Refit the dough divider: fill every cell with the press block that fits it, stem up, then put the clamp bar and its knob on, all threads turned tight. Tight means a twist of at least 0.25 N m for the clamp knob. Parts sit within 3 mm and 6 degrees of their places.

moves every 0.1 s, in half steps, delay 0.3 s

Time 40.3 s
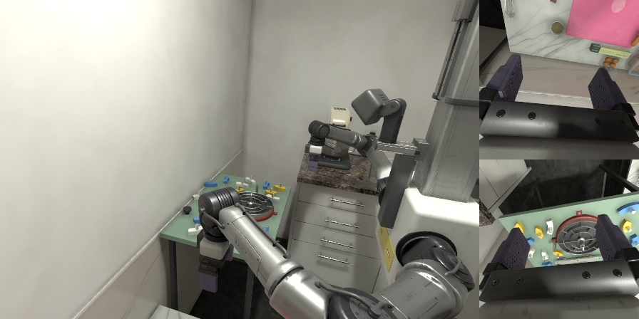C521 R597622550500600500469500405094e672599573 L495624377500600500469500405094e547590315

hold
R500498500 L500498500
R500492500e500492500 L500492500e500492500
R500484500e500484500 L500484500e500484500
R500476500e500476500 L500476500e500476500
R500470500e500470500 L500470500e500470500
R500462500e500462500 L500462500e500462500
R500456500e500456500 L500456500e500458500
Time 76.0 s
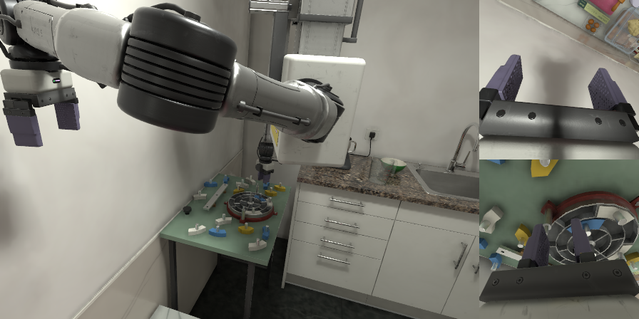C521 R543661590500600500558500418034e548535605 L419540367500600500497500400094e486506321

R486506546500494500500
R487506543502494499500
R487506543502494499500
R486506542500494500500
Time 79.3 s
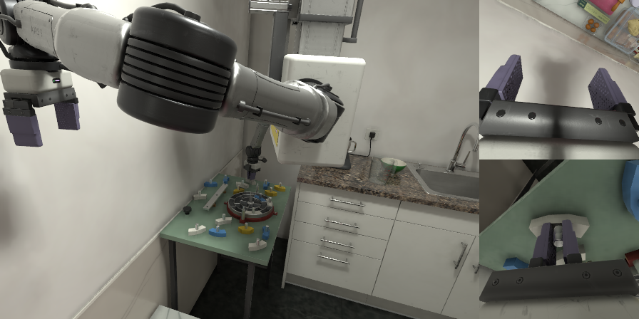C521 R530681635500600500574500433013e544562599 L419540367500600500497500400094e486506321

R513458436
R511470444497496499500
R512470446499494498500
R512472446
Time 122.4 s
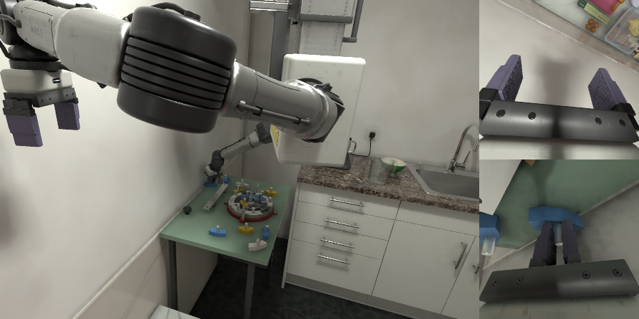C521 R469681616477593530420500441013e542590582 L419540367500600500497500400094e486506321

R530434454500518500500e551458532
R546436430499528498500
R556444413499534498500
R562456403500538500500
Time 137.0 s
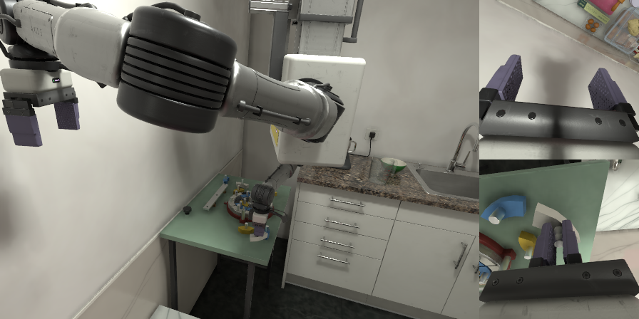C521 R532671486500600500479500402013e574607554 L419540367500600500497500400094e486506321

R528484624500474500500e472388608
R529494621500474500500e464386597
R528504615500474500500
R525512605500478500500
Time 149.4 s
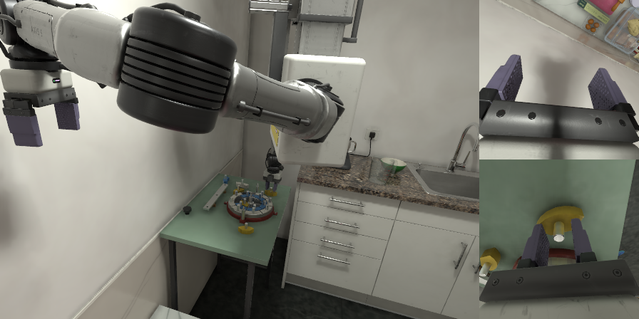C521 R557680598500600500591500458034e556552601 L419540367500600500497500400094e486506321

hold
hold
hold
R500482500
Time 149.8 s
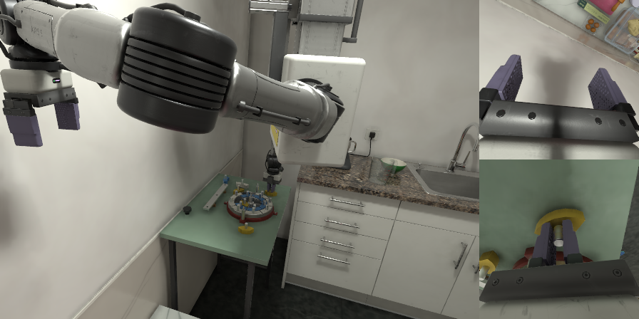C521 R557681598500600500591500458013e557554601 L419540367500600500497500400094e486506321

R495460496500504500500
R484434479500516500500
R472416456500528500500
R458416434500540500500
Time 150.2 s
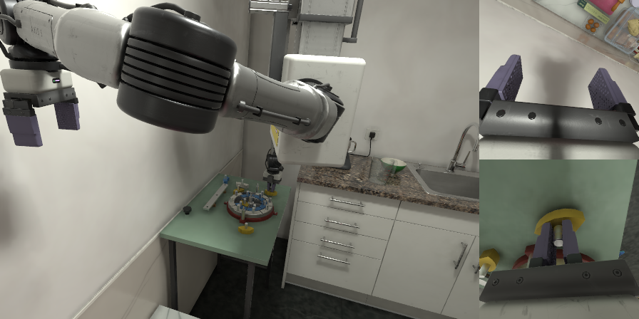C521 R557679597500600500591500458013e556552601 L419540367500600500497500400094e486506321

R450428420500550500500
R443446410498556501500
R441464407498558501500
R444492412500556500500
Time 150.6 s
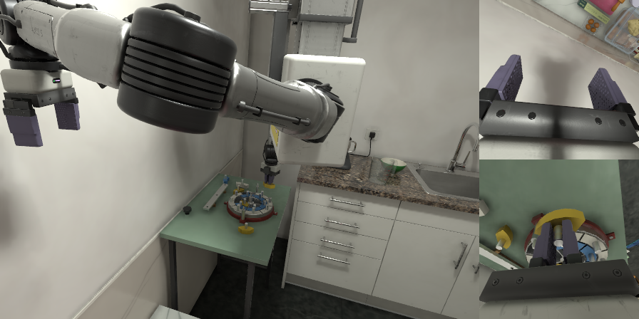C521 R551663587500600501579500438013e550538604 L419540367500600500497500400094e486506321

R449518418500552500500
R465542439498536501500
R478554464498522501500
R490546485
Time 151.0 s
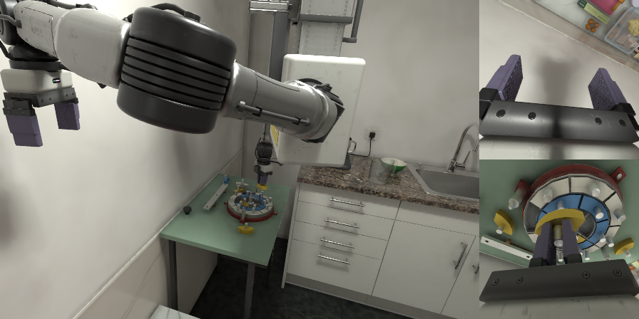C521 R539657569500600501547500412013e548537605 L419540367500600500497500400094e486506321

R495532496500504500500
hold
R501504502
hold
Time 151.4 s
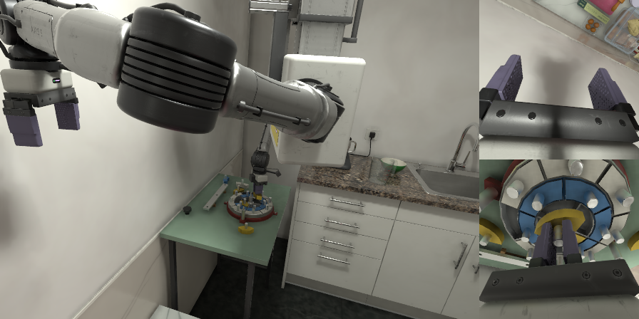C521 R534667562500600500534500406013e554551602 L419540367500600500497500400094e486506321

hold
R500512500
R500526500
R499536498
R499536498
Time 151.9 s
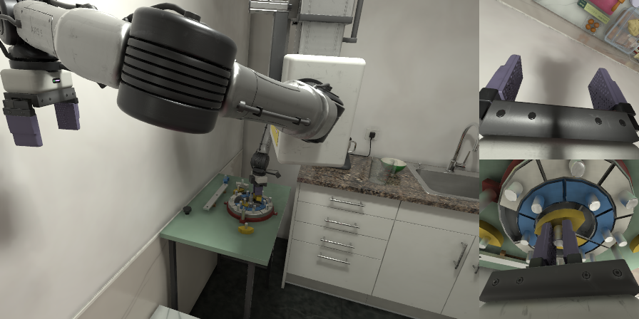C521 R534668562500600500534500406013e555553601 L419540367500600500497500400094e486506321

R500526500
R501518502
hold
hold
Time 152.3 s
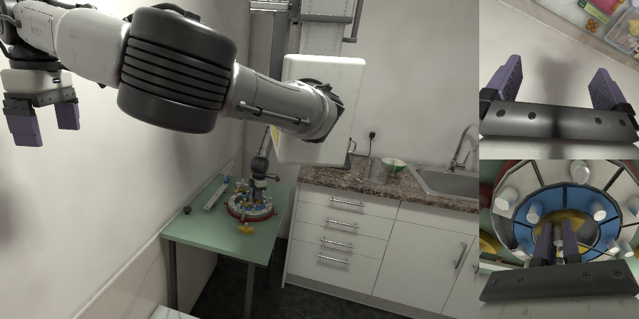C521 R534675562500600500534500406013e557559599 L419540367500600500497500400094e486506321

hold
R500500500500500500510
R500500500500500500509
hold
hold
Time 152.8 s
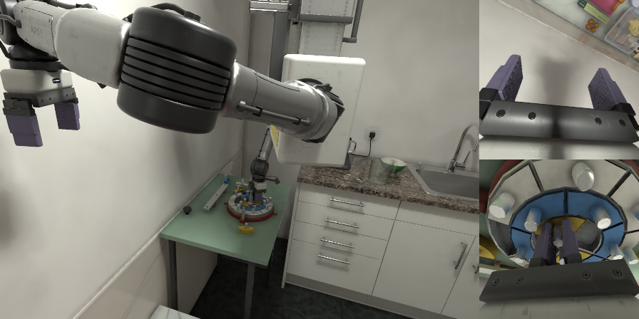C521 R534677562500600500534500406013e557561598 L419540367500600500497500400094e486506321

R500498500
R500486500
R499470503
R493450517500496500500
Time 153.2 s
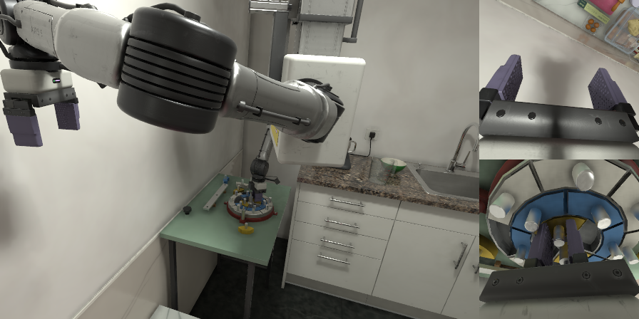C521 R534677562500600500534500406022e557561598 L419540367500600500497500400094e486506321

R488438536500492500512
R478446569500488500500
R470466596500484500500
R465486612500480500500
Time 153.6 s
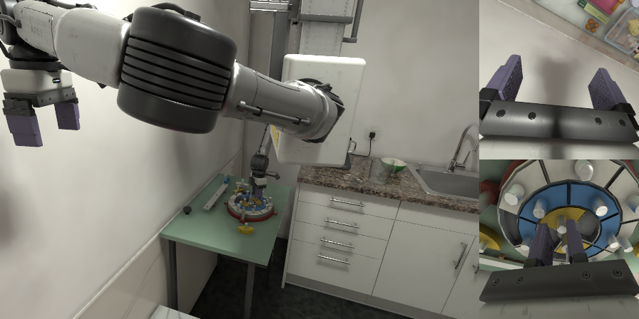C521 R534669564500600500535500406022e556555600 L420540367500600500497500400094e486506321

R464498615500480500500
R466506609500480500500
R466510607500480500500
R468512601500482500500
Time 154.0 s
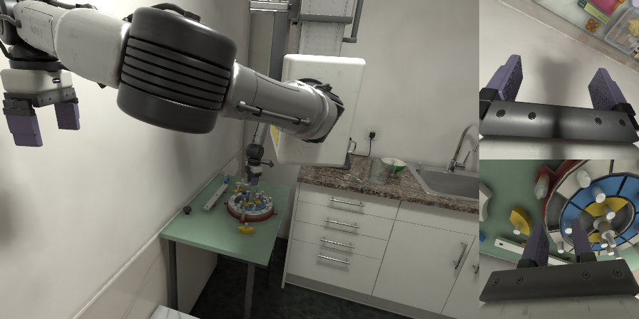C521 R527663584500600500547500412034e549541604 L419540367500600500497500400094e486506321

R469514594500482500500
R474512578500484500500
R480510563500488500500
R487508543500492500500
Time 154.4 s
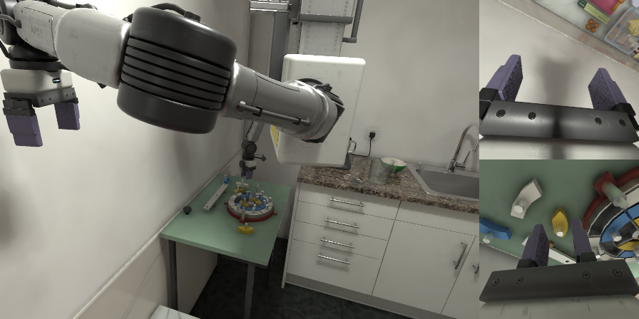C521 R521665606500600500558500418034e548541604 L419540367500600500497500400094e486506321

R493506529500494500500
R496502514
R498500505
hold
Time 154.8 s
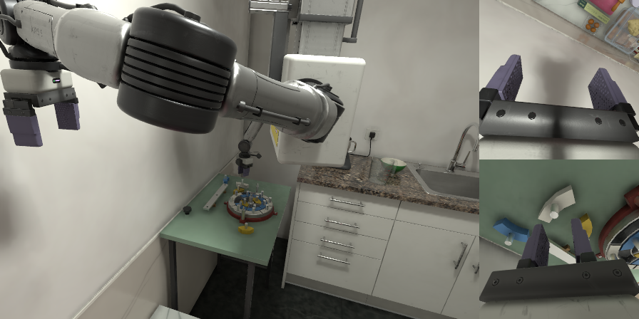C521 R517667618500600499564500423034e548547603 L419540367500600500497500400094e486506321

hold
R502520499502500499500
R500540500
R501556497
R500558500500500500466
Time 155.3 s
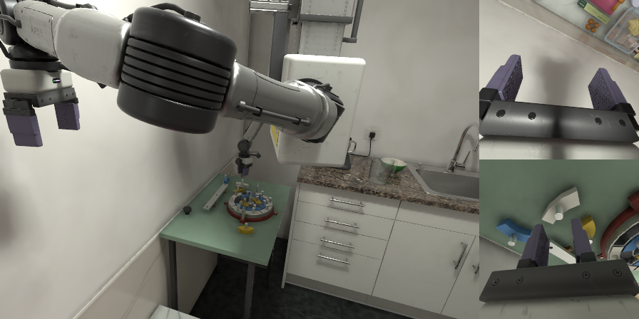C521 R516667620500600500565500424034e548548603 L419540367500600500497500400094e486506321

R500546500
R499528498
R498512501
R501504502
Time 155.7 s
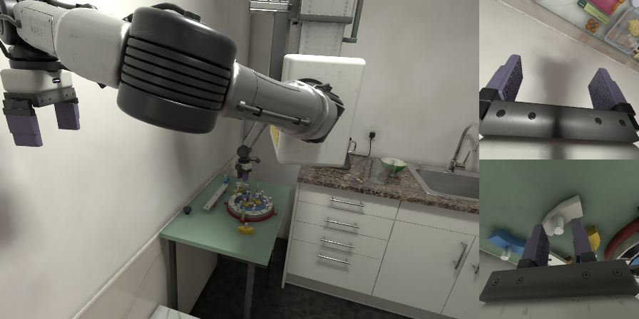C521 R517678620500600500565500424034e549559600 L419540367500600500497500400094e486506321

hold
hold
hold
hold
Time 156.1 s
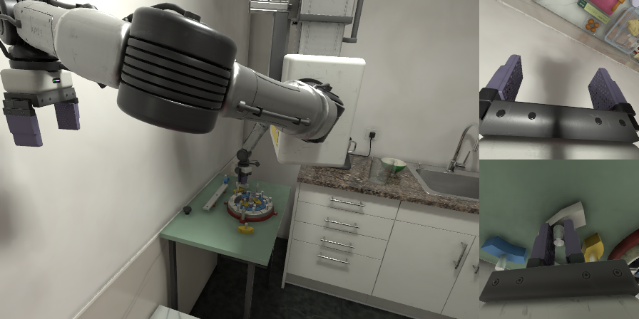C521 R516681620500600500565500424014e549563598 L419540367500600500497500400094e486506321

R501482497
R502460492500496500500
R507434467500486500500
R514420433500476500500
R521420405500470500500
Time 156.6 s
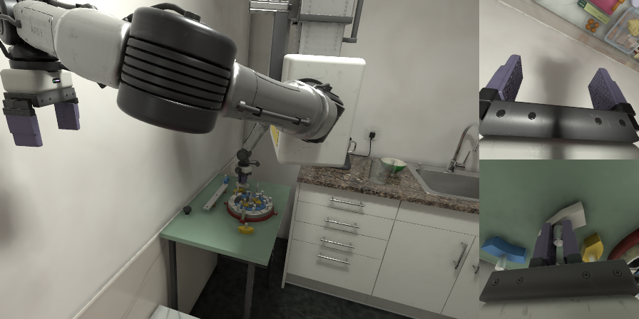C521 R517680619500600500565500424013e549562599 L419540367500600500497500400094e486506321

R524432389498464501500
R526454384497462499500
R524480389497464499500
R516518416498474501500
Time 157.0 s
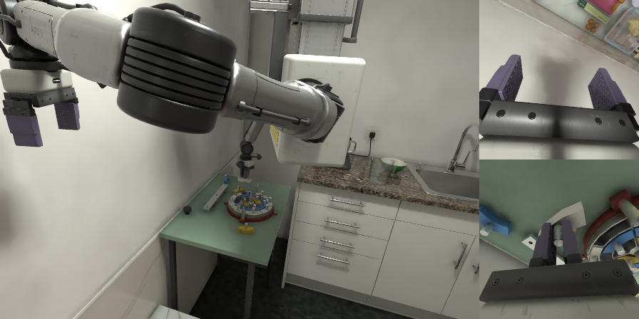C521 R519665608500600501575501434013e547543604 L419540367500600500497500400094e486506321

R511546449500484500500
R506548477500492500500
R501532493
R500514500
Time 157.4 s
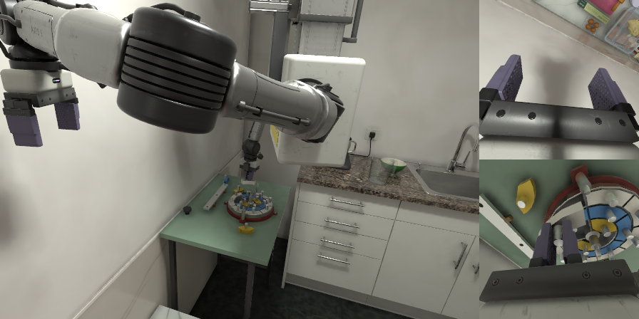C521 R524661586500600500589500454013e547538604 L419540367500600500497500400094e486506321

R500504500
hold
hold
R498512501
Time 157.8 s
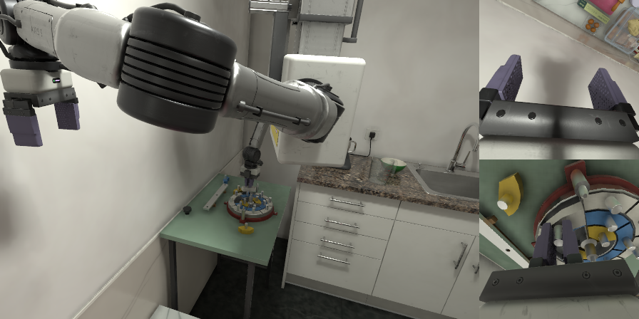C521 R524668583500600500591500458013e549547603 L419540367500600500497500400094e486506321

R498526501500502500500
R500534500
R500534500
R500528500
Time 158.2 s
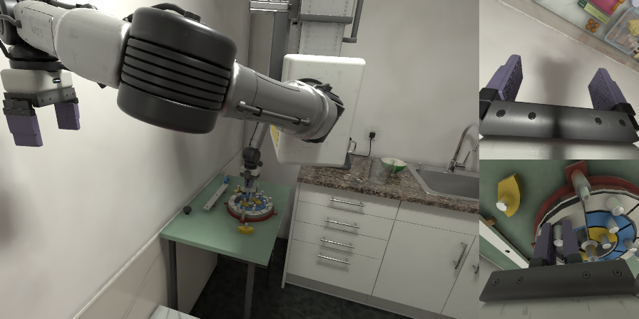C521 R524670583500600500590500457013e550548603 L419540367500600500497500400094e486506321

R500518500
R501508502
hold
hold
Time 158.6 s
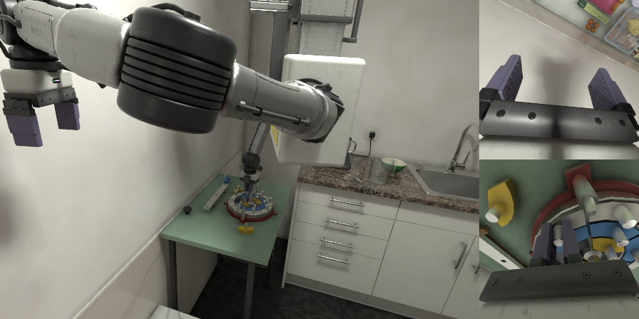C521 R524676583500600500590500457013e551555601 L419540367500600500497500400094e486506321

R500500500500500500510
R500500500500500500509
hold
hold
R500498500
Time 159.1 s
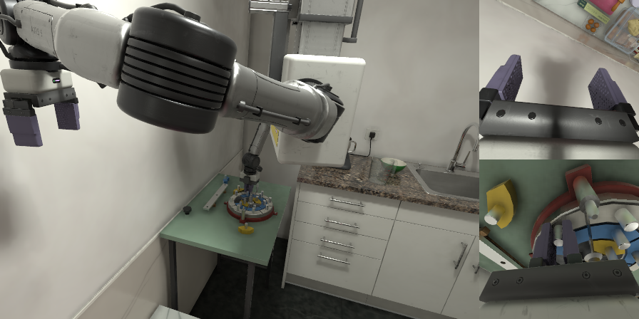C521 R524677583500600500590500457013e551555601 L419540367500600500497500400094e486506321

R500486500
R499466503
R491440514500498500500
R479424529500494500512
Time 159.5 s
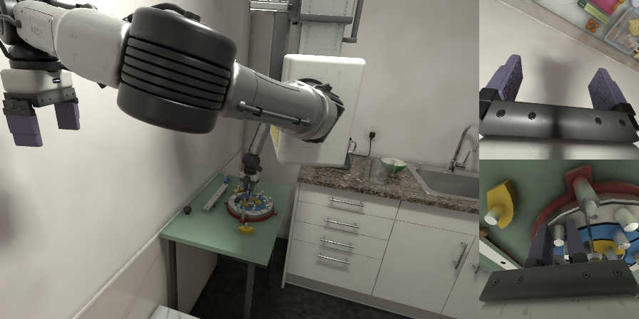C521 R524677583500600500590500457022e551555601 L419540367500600500497500400094e486506321

R461430558500490500500
R445452579500488500500
R433478595500484500500
R429498600500482500500
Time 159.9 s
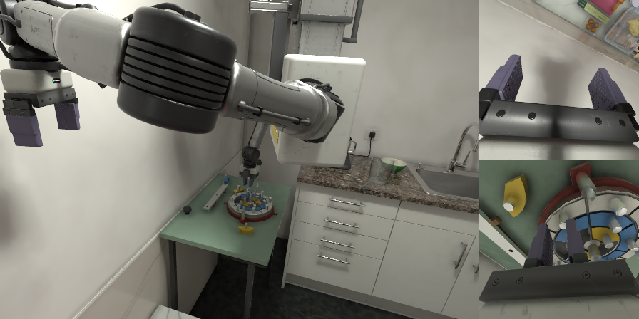C521 R522666586500600500591500458022e548544604 L420540367500600500497500400094e486506321

R429514600500482500500
R432520598500484500500
R437524593500484500500
R443526585500486500500
